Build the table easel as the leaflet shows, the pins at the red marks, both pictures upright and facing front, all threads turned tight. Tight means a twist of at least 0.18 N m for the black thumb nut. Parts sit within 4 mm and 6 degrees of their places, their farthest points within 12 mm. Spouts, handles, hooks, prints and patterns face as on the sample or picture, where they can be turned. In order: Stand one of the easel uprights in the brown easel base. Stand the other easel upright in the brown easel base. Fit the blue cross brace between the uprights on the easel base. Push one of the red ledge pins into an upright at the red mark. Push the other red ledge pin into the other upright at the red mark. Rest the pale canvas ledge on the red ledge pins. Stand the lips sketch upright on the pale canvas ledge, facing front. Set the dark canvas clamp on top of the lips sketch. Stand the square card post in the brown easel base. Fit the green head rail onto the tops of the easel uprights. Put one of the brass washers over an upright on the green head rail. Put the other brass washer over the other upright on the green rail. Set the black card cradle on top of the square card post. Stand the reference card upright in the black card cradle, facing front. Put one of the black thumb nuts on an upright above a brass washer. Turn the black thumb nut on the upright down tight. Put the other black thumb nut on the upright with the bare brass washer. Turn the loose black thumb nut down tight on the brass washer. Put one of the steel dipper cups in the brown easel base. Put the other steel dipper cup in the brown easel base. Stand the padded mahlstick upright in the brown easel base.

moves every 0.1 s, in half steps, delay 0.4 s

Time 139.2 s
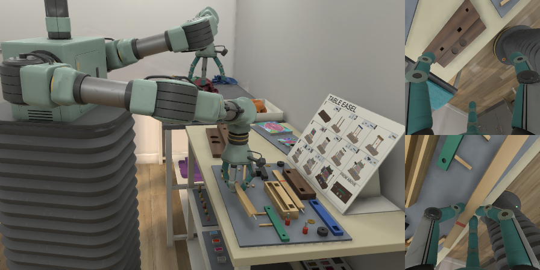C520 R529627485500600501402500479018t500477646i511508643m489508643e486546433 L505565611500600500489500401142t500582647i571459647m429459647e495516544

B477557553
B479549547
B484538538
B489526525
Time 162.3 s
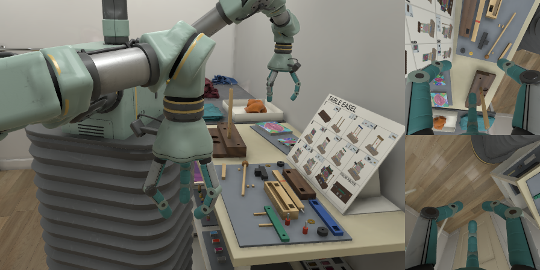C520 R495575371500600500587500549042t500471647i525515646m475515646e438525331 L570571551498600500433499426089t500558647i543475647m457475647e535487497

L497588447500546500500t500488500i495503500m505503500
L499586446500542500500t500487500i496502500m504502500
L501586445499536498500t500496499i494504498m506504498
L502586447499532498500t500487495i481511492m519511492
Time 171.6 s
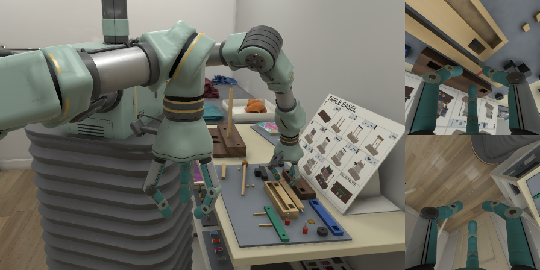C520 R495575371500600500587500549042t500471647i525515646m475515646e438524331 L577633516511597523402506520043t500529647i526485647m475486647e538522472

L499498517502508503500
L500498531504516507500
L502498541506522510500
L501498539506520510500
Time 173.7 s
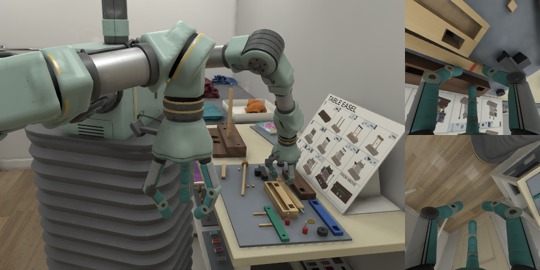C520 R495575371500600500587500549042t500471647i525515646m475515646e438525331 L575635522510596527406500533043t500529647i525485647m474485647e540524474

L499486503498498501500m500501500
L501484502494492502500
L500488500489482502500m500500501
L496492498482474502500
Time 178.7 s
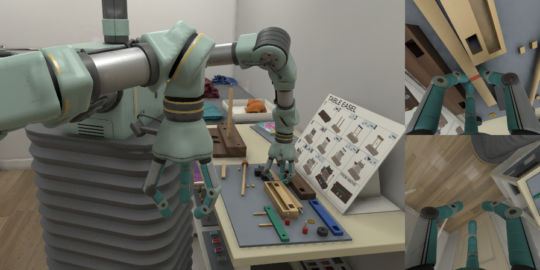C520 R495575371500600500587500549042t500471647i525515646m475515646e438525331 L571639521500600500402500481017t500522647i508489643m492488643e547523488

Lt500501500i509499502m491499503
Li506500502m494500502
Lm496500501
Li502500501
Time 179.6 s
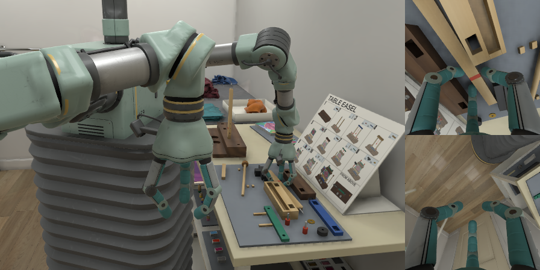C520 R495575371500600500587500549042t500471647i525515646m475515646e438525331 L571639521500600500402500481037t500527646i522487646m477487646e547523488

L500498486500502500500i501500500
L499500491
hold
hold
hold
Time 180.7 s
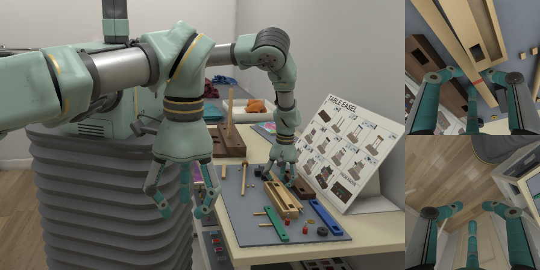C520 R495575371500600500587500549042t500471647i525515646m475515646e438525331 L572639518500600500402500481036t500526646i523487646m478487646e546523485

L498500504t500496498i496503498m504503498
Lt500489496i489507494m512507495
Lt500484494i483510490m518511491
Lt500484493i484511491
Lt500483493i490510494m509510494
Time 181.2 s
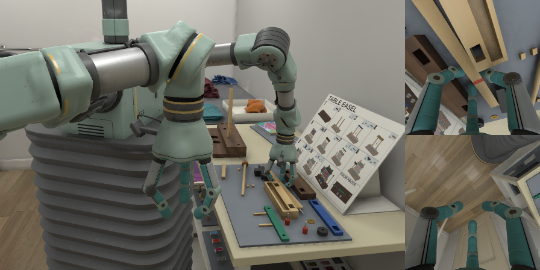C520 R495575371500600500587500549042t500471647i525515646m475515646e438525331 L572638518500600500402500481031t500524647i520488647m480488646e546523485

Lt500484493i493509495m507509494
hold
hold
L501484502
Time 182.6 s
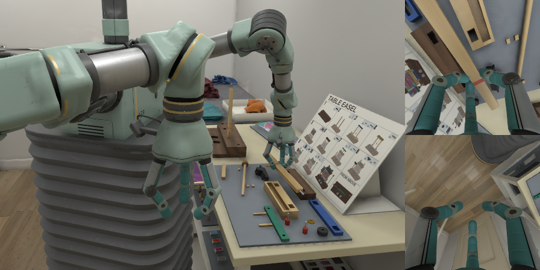C520 R495575370500600500587500549042t500471647i525515646m475515646e438525331 L570624526505600500403505478015t500522646i507490642m493490642e544511488

L399466640487466446500
L396470635482466442500e494526767
L396472630479466440500e466552778
L395474626473466439500e433576775
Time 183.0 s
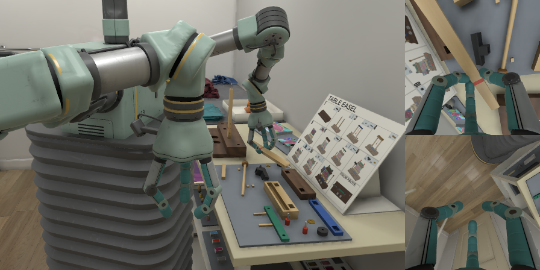C520 R495575371500600500587500549042t500471647i525515646m475515646e438525331 L560618550525597498409523465015t500522646i507490642m493490642e549510504

L396474620469464437500e394580766
L397476618463466434500e356582750
L398476619458466430500e317566730
L402478622453468426500e289558701
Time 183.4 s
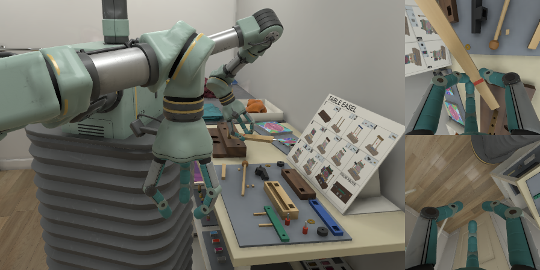C520 R495575371500600500587500549042t500471647i525515646m475515646e438525331 L545613572554584497428544445015t500522646i507490642m493490642e551512545

L408480624449470423500e278558662
L423486625447472427500i494511495m504511496e308564615
L444490628446476437500
L473492633445478450500
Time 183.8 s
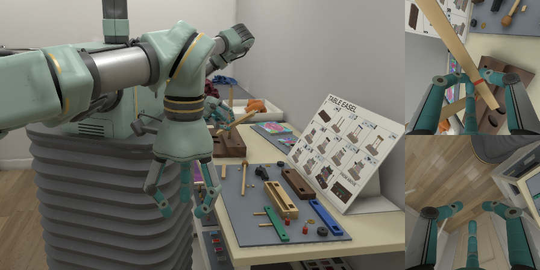C520 R495575371500600500587500549042t500471647i525515646m475515646e438525331 L530608592580559496459551424015t500522646i507490642m493490642e531524588

L507492638446480463500
L535494637451482472500
L553494620461484480500
L557494597471488485500
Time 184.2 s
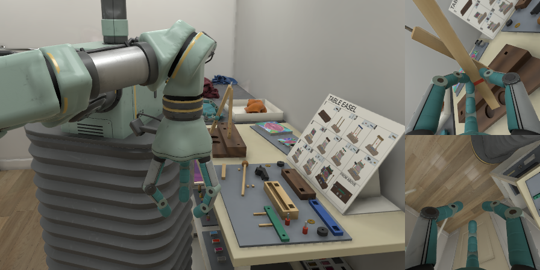C520 R495575371500600500587500549042t500471647i525515646m475515646e438525331 L518605614598522499491536407015t500522646i507490642m493490642e499534611

L547494567482490490500
L533496541489494493500
L516496521
L506496506499498498500
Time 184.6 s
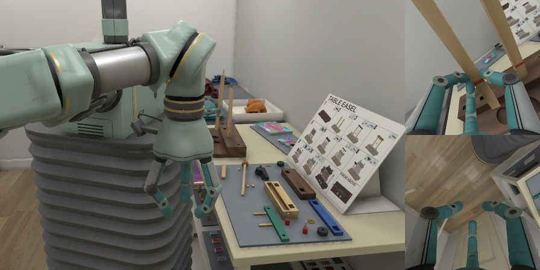C520 R495575371500600500587500549042t500471647i525515646m475515646e439525331 L521604635600504504504509400015t500522646i507490642m492490642e491541614

hold
hold
L497496499
Li496511495
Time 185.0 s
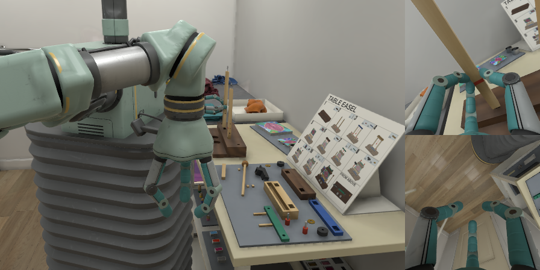C520 R495575371500600500587500549042t500471647i525515646m475515646e438525331 L528604644600500507507500400015t500522646i507490642m492490642e490542614

hold
L497496499
hold
hold
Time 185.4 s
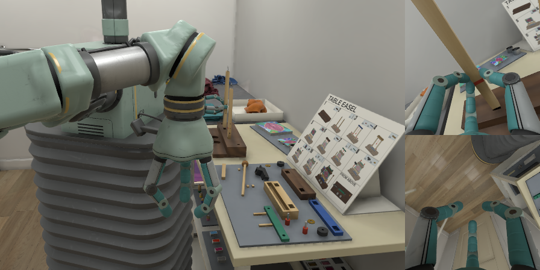C520 R495575371500600500587500549042t500471647i525515646m475515646e438525331 L528604645600500508508500400015t500522646i507490642m492490642e490542614

hold
hold
L498496497
Li496512494m504511496
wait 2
L499498498501506497500
L499500498502510496500
L500502500504512495500
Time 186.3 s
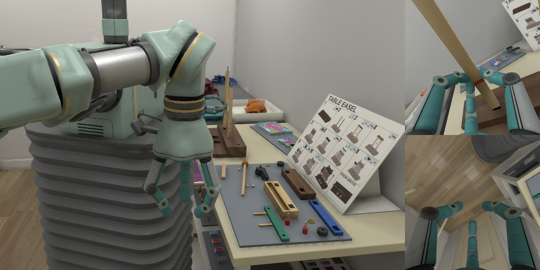C520 R495575371500600500587500549042t500471647i525515646m475515646e438525331 L528603644600500508508500400015t500522646i507491642m493491642e491542614

L500502500502512496500
hold
L499498498501504497500
hold
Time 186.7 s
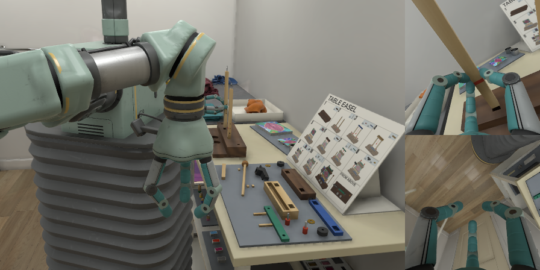C520 R495575371500600500587500549042t500471647i525515646m475515646e438525331 L529604644600499505505501400015t500523646i507491642m493491642e490543614

hold
Lm503511496
hold
hold
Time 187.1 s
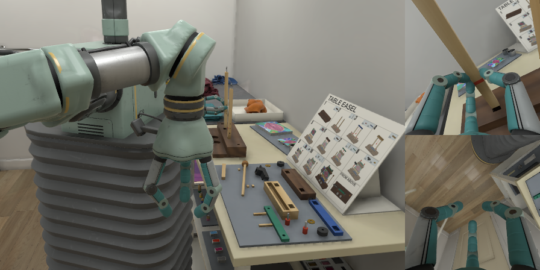C520 R495575371500600500587500549042t500471647i525515646m475515646e438525331 L529604644600497500500501400015t500523646i507491642m493491642e489545614

L490502499
L486506500
L488508500
L494506502
L500504500
L500502500
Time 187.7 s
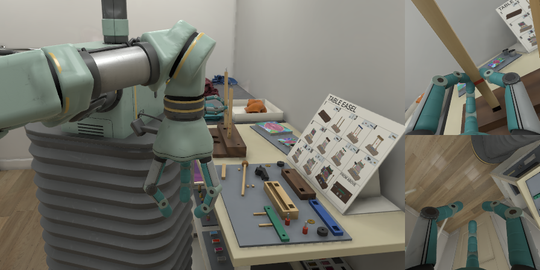C520 R495575371500600500587500549042t500471647i525515646m475515646e438525331 L529604644600497501501501400015t500523646i507491642m493491642e489546614

L500502500
L499504498
L499506498
L496510498i496513495m502511497
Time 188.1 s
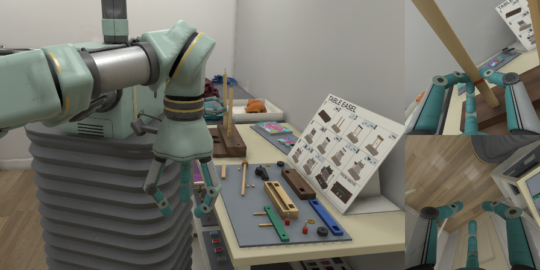C520 R495575371500600500587500549042t500471647i525515646m475515646e438525331 L528606644600497501501502400015t500523646i507491642m493491642e488547614

L497514499
L497516499
L497514499
hold
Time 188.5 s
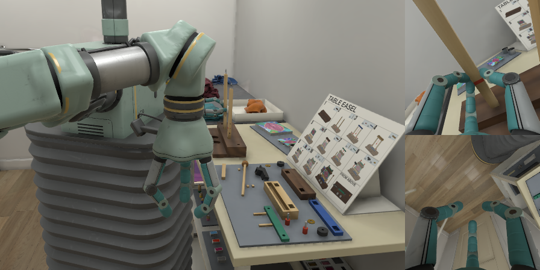C520 R495575371500600500587500549042t500471647i525515646m475515646e438525331 L528607644600497501501502400015t500523647i508491642m493491642e487548614

hold
hold
hold
L497508502t500482492m500511497
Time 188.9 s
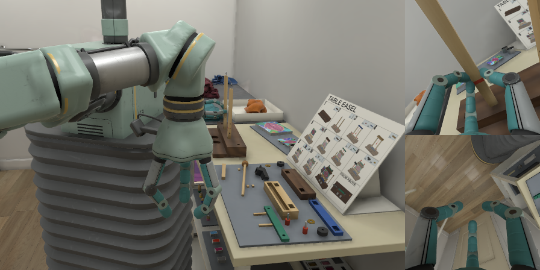C520 R495575371500600500587500549042t500471647i525515646m475515646e438525331 L528609644600496501501502400015t500523647i508491642m493491642e486550614

L497516502
L497526502
L497532502
L497536502
L497536502
L497534502
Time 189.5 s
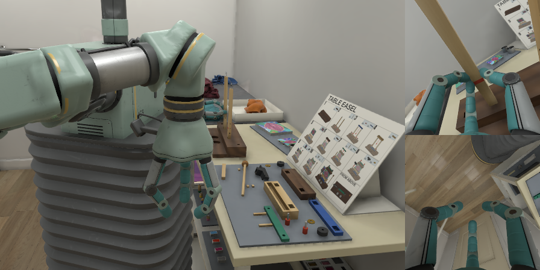C520 R495575371500600500587500549042t500471647i525515646m475515646e439525331 L528610644600496501501502400015t500523647i508491642m493491642e486551614

L497530502
hold
hold
hold
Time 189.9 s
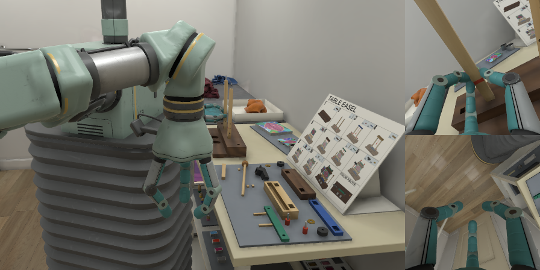C520 R495575371500600500587500549042t500471647i525515646m475515646e438525331 L528615645600496500500501400015t500523647i508491643m493491642e484556614

L496510500
Li493512493m498511498
hold
hold
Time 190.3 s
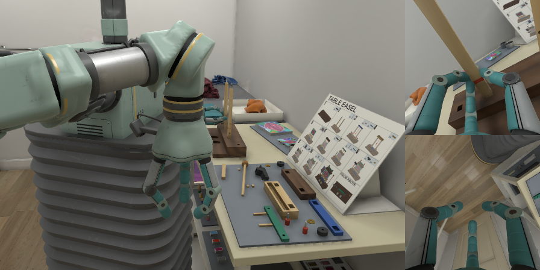C520 R495575371500600500587500549042t500471647i525515646m475515646e439525331 L529617645600496500501502400015t500523647i509491643m494491642e482559614

L496504498t500491496i496506497m500504499
L496498498500500500500t500501500i500500501m500501500
L496496498t500502500i501499500m498499500
L497494499t500503500i502499500m497499500
Lt500503500i504499500m496499501
Lt500506500i510496501m488496502
Lt500503500i511496502m487496503
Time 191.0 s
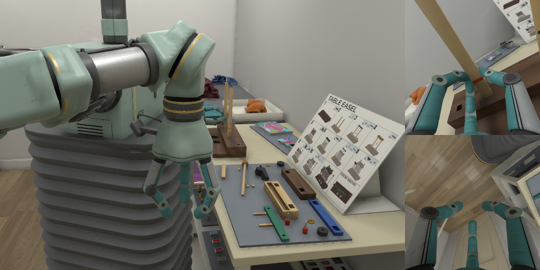C520 R495575371500600500587500549042t500471647i525515646m475515646e439525331 L529618645600496501501501400017t500525647i510490644m494490642e483559614

Lt500501500i509497503m488497503
Li506499502m492498502
hold
L488496500499500506500t500502500i505498501m494498501
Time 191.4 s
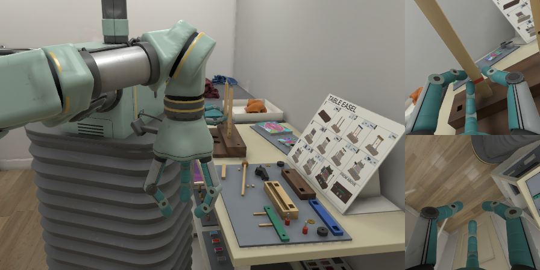C520 R495575371500600500587500549042t500471647i525515646m475515646e438525331 L529617645600496501501502400030t500530647i516488644m486488643e483558614

L468494499499500517500
L447484496498500537500
L431468489496498557500
L437446483495494574500
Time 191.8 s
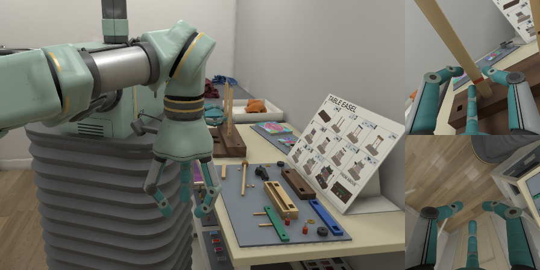C520 R495575371500600500587500549042t500471647i525515646m475515646e438525331 L528617645600496501501502400041t500530647i524486646m477485646e483558614

L454426472493488585500e620332462
L470418467495482589500e647338433
L475420464500478590500e665364405
L471430469508474587500e665400386
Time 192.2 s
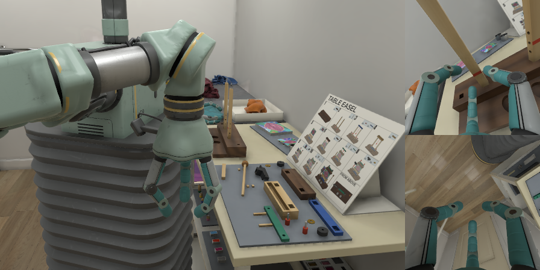C520 R495575371500600500587500549042t500471647i525515646m475515646e438525331 L521616644599517501501500400047t500532647i527484647m473484647e486550614

L463434479516470585500e663440373
L458432489524466582500e658476361
L455426496532464579500
L453418501538464575500
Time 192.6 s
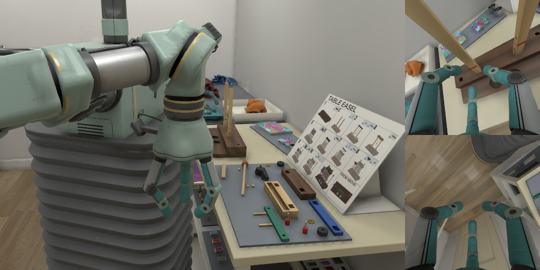C520 R495575371500600500587500549042t500471647i525515646m475515646e439525331 L514605640578561510511502401047t500532647i527484647m472484647e506524606

L453410504546464573500
L458398505553466568500
L464386506558468565500
L473374503564472559500
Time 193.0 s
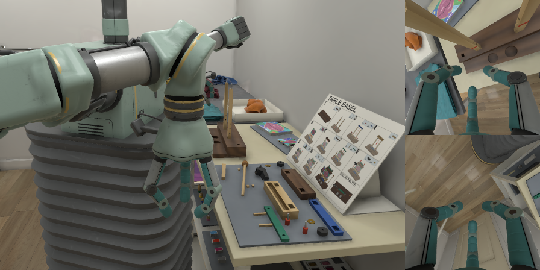C520 R495575371500600500587500549042t500471647i525515646m475515646e438524331 L507594639539586532524524406047t500532647i527484647m472484647e532516584

L483366499569474556500
L495358492573478551500
L508352486576482549500
L520348475578486545500e495654411
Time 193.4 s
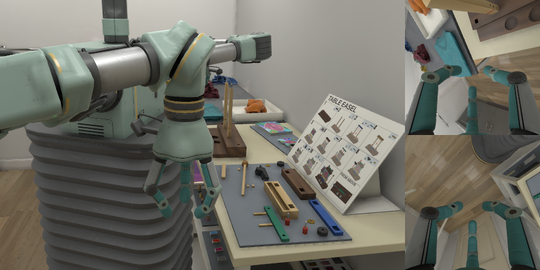C520 R495575371500600500587500549042t500471647i525515646m475515646e438525331 L499578641498579561524560424047t500532647i527484647m472484647e550528560

L531348466580490544500
L541350457580494539500
L552354448579498538500
L560360438578502533500
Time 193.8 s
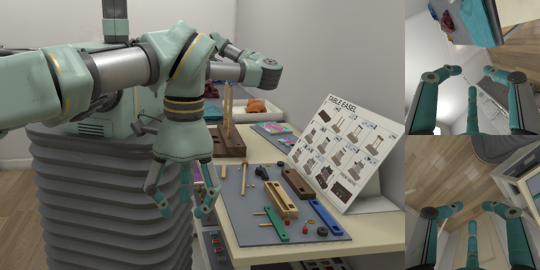C520 R495575371500600500587500549042t500471647i525515646m475515646e438525331 L498554640471544585510590457047t500532647i527484647m472484647e556548541

L566368429575504533500
L573378421574508531500
L578388415571510530500
L586398408569514530500e447584503
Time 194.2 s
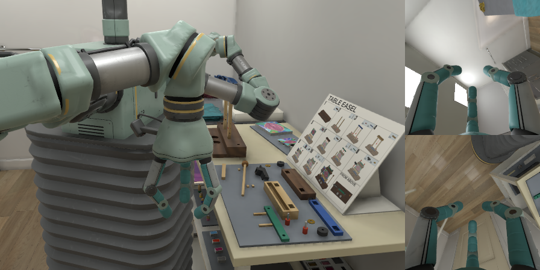C520 R495575371500600500587500549042t500471647i525515646m475515646e438525331 L504528633463496593490600500047t500532647i527484647m472484647e552571531

L589408401569514530500e449574509
L590418395566516529500
L591428390566518529500
L592438384564520530500e442560551
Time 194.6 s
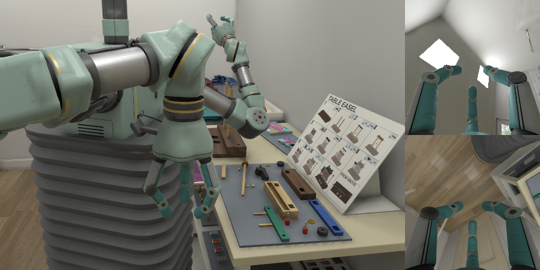C520 R495575371500600500587500549042t500471647i525515646m475515646e438525331 L517507619471453584475588541047t500532647i527484647m472484647e544588528

L594448379564522530500e437558569
L594458376561522530500e434550587
L593470374560524531500e439536591
L594480372558524532500e442524599
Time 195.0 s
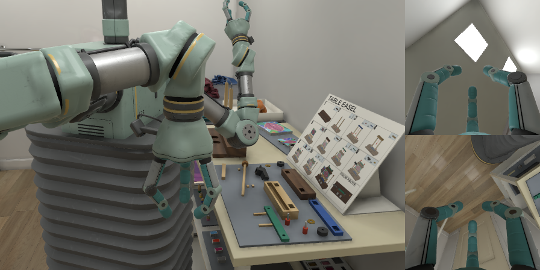C520 R495575371500600500587500549042t500471647i525515646m475515646e438525331 L532493601488423562469562571047t500532647i527484647m472484647e537599530

L592492368556524533500e448512597
L591502367556524533500e454500596
L588512366555524534500e464488592
L586522367555524534500
